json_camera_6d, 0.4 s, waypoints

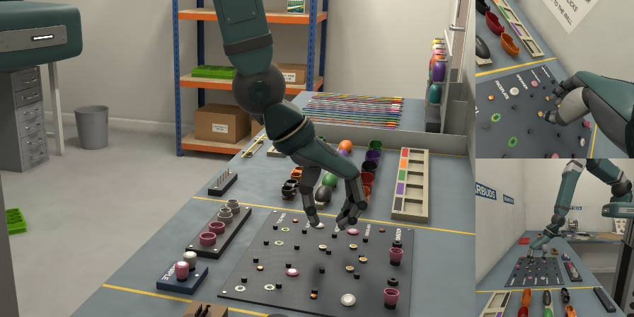R 140 92 889, -1 95 32, 100 1 1, 26, tips 15 26 125, 22 67 125, 4 67 125. Camera 1227, 1 -95 -32
{"arm": {"position": [0.140, 0.092, 0.889], "rotation": [-0.010, -0.320, 0.947, 1.000, 0.008, 0.014], "gripper": 0.026, "thumb": [0.015, 0.026, 0.125], "index": [0.022, 0.067, 0.125], "middle": [0.004, 0.067, 0.125]}}

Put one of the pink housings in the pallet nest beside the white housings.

{"arm": {"position": [0.223, 0.111, 0.846], "rotation": [0.062, -0.320, 0.945, 0.998, 0.026, -0.057], "gripper": 0.026, "thumb": [0.015, 0.026, 0.124], "index": [0.022, 0.067, 0.125], "middle": [0.004, 0.067, 0.125]}}
